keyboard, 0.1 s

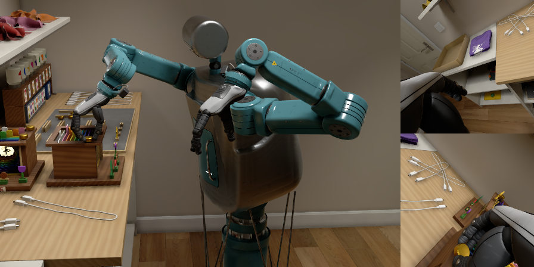R -328 485 1528, 1 100 0, -98 1 -19, 17, tips 16 31 124, 24 63 125, 6 64 125. L 34 392 1199, 0 100 0, 73 0 69, 96, tips 15 12 123, 21 -106 124, 4 -106 125. Base. Camera 638, 0 30 96, 100 -1 0

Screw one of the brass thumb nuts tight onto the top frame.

R> d1 e9 x15
